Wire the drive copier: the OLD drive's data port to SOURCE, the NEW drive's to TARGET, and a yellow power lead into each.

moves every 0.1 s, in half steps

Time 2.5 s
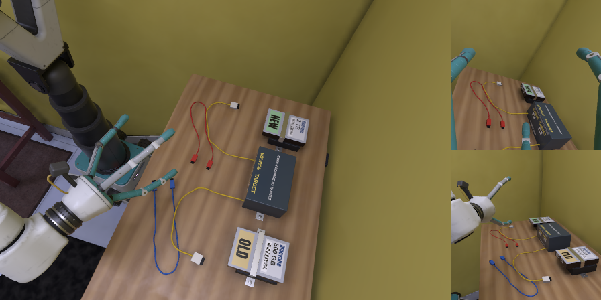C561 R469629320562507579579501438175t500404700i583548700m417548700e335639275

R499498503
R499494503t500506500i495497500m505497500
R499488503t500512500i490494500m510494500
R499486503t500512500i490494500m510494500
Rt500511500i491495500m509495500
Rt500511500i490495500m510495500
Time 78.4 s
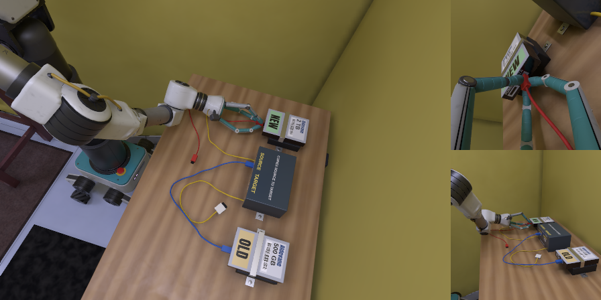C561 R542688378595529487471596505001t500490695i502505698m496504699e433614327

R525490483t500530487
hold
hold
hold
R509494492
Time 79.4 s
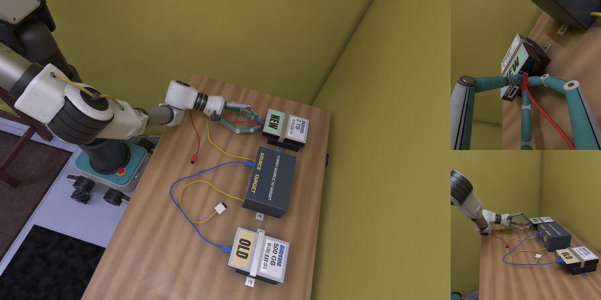C561 R542688378595528485472596505001t500489696i502504698m496503699e433615328

hold
Rt500532485
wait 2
Rt500517494i477485488m525485487
R497500502t500500501i500500501m500500501
Rt500499500i501500500m499500500
R497500502t500499499i501500499m499500499
R497500502t500500499i501500499m499500499
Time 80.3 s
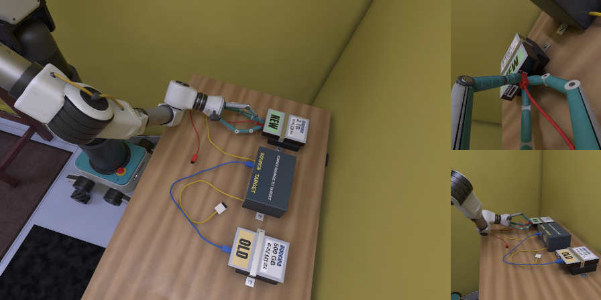C561 R542688378595528485472596505007t500485697i505505699m493504700e433615328

Rt500499499i501501499m499501499
Rt500493501i508504500m493504500
Rt500490502i511505501m491505500
R499498503t500492503
Rt500498502m496502500
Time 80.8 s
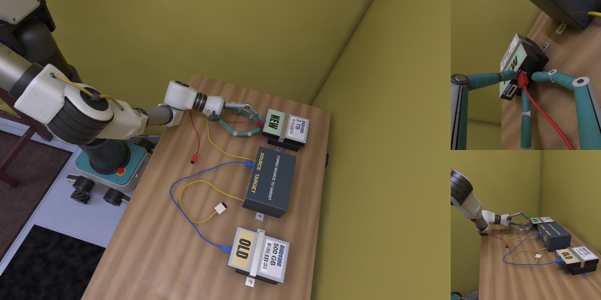C561 R541689378595528485472596505028t500475699i515510699m484509699e433615328

R488496507t500502501i502500500
R466494513t500504500
R439478519501500506500t500504500
R420450526506500518500t500503500
R416428523510498524500t500502500e499466419
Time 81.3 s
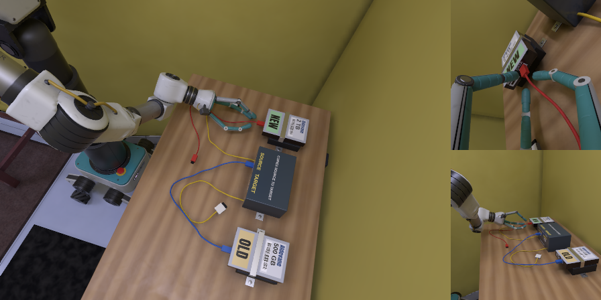C561 R533686380594532486469595506026t500480699i517510699m483510699e431615323

R422422520516496528500e501456414
R437434511522492529500
R456452505529492529500
R471466498535492528500
R480474493537494527500
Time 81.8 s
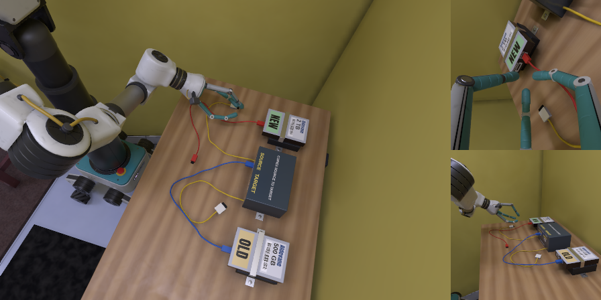C561 R520675383584554499447582521026t500481699i517510699m483510699e430606305

R483478491538496529500
R485478490538500529500
R483482491538504529500
R483482491538506529500
R482484490537510527500
